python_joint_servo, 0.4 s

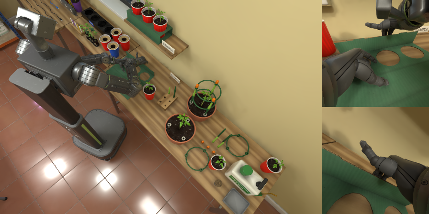R joints 29 35 -57 85 -14 -56 95, 586 -233 799, 36 1 -93, 85 -43 32, 0, tips 87 55 52, 16 27 90, 3 31 88, -9 31 86, -23 62 91. L joints 24 3 -50 67 36 -31 32, 490 -127 772, -15 -61 -78, -97 26 -2, 39, tips 19 -3 106, 16 -73 107, 5 -37 58, -8 -34 52, -18 -33 47. Torso joints 784. Base. Camera -323 -782 2091, 41 16 -90, 42 -91 3
right.servo_j([0.501, 0.619, -1.000, 1.477, -0.249, -0.974, 1.653])
right.gripper.move(0.000)
right.move_thumb(0.087, 0.055, 0.052)
right.move_index(0.016, 0.027, 0.090)
right.move_middle(0.003, 0.031, 0.088)
right.move_ring(-0.009, 0.031, 0.086)
right.move_little(-0.023, 0.062, 0.091)
left.servo_j([0.420, 0.052, -0.874, 1.171, 0.630, -0.538, 0.563])
left.gripper.move(0.039)
left.move_thumb(0.019, -0.003, 0.106)
left.move_index(0.016, -0.073, 0.107)
left.move_middle(0.005, -0.037, 0.058)
left.move_ring(-0.008, -0.034, 0.052)
left.move_little(-0.018, -0.033, 0.047)
torso.move(0.784)
base.move(0.000, 0.000, 0.000)

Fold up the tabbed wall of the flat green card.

right.servo_j([0.460, 0.599, -0.992, 1.487, -0.342, -1.018, 1.713])
right.move_index(0.017, 0.033, 0.095)
right.move_middle(0.005, 0.032, 0.092)
right.move_ring(-0.007, 0.027, 0.088)
left.servo_j([0.430, 0.038, -0.882, 1.127, 0.642, -0.534, 0.551])
left.gripper.move(0.049)
left.move_thumb(0.013, 0.002, 0.105)
left.move_index(0.013, -0.080, 0.106)
left.move_middle(0.005, -0.037, 0.060)
left.move_ring(-0.008, -0.034, 0.053)
left.move_little(-0.017, -0.034, 0.048)
torso.move(0.783)
